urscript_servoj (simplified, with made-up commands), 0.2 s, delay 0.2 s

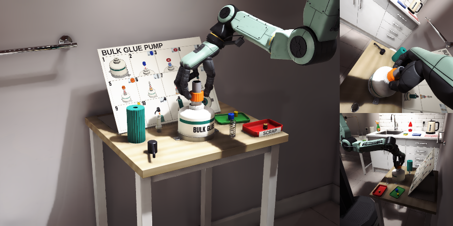R joints 1 11 90 35 -90 -71, 550 111 147, -1 0 -100, 29 96 -1, 43, tips 19 24 149, 31 86 150, 8 87 150, -14 52 67. Torso joints 768. Camera -647 963 607, 80 -50 -34, -53 -85 -1
servoj([0.0236, 0.1876, 1.5734, 0.6148, -1.5701, -1.2358])
rq_move(159)
set_thumb([0.019, 0.024, 0.149])
set_index([0.031, 0.086, 0.150])
set_middle([0.008, 0.087, 0.150])
set_ring([-0.014, 0.052, 0.067])
set_torso([0.768])

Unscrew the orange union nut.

servoj([-0.0510, 0.0212, 1.7773, 0.3817, -1.2743, -0.6506])
rq_move(173)
set_thumb([0.020, 0.029, 0.149])
set_index([0.030, 0.084, 0.150])
set_middle([0.008, 0.084, 0.150])
set_ring([-0.014, 0.048, 0.080])
